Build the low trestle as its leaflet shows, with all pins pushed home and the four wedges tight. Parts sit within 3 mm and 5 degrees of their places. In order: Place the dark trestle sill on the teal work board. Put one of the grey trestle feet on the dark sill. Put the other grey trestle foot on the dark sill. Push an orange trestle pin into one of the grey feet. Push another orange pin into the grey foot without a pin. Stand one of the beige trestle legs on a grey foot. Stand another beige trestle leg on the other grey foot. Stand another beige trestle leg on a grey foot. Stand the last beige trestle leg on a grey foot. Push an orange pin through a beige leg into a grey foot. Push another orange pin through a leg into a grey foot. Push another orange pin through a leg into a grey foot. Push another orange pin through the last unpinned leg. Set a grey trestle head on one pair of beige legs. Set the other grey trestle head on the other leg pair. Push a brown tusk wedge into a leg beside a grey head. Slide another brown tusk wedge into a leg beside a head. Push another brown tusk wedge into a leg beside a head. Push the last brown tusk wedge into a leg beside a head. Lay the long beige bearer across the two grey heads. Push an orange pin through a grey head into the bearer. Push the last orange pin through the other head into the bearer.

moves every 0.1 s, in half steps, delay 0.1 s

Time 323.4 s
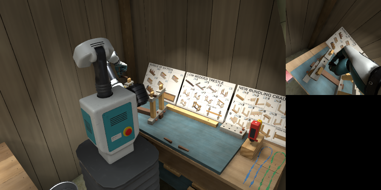C527 R451648632500600502542499591001t515534624i516556626m507545562r490543556l478542551e462652552

hold
hold
hold
hold
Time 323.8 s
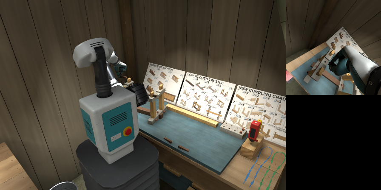C527 R450648632500600501541499591001t515534624i516556626m507545562r490543556l478542551e461652552

hold
hold
R473496508500504500500
R443500519502510499500
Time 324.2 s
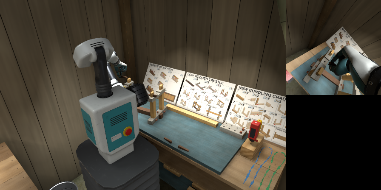C527 R449648633500600501542499591001t515534624i516556626m507545562r490543556l478542551e460651552

R413516529502516501500
R401536530502518501500
R411564525502516501500
R436580517504512499500
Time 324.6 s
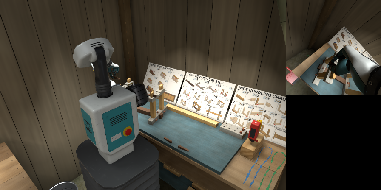C527 R431655639500600502552498586001t515534624i516556626m507545562r490543556l478542551e449642550

R470574505
R496552495
R508528491
R508514491501500502500
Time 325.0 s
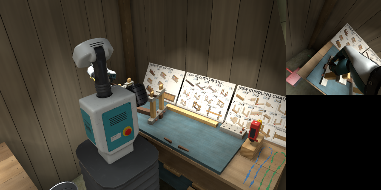C527 R428667640500600503554497584001t515534624i516556626m507545562r490543556l478542551e448646548

hold
hold
hold
hold
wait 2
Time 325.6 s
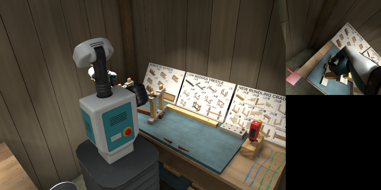C527 R429668639500600503554497584001t515534624i516556626m507545562r490543556l478542551e448647548

hold
hold
Rt502514496i503485494
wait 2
R503496495
R506496492
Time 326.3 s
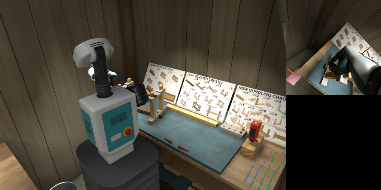C527 R429668639500600503554497584001t515534624i517556626m507545562r490543556l478542551e448647548

R509498489
R511498488499498498500
R511500488
R509498489502498499500
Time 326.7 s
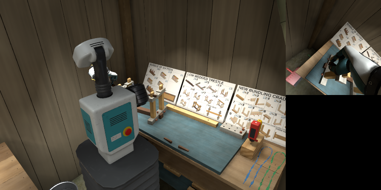C527 R430668638500600503554497584001t515534624i517556626m507545562r490543556l478542551e450650547

R509498489
R510498491
R510498491
R512496490
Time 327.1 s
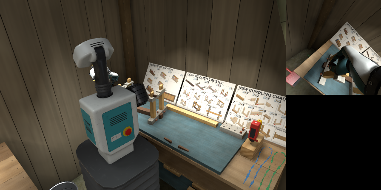C527 R432669637500600504553497585001t515534624i517556626m507545562r490543556l478542551e451653546

R512496490
R512496490
R511496488
R511498488
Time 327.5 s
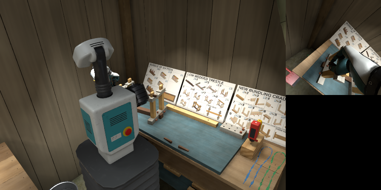C527 R434669635500600504553497585001t515534624i517555626m507545562r490543556l478542551e452655546

R511498488
R510498491
R510496491
R510498491
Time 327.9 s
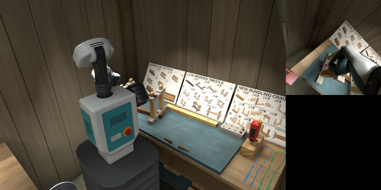C527 R436669634500600504553497585001t516534624i517555626m507545562r490543556l478542551e454657545

R499496496
R498496499
hold
hold
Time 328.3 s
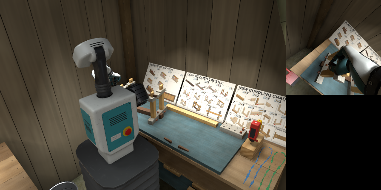C527 R437669634500600504553497585001t516534624i517555626m507545562r490543556l478542551e454657545

hold
hold
R489496504
R478494511
R471492515500502500500
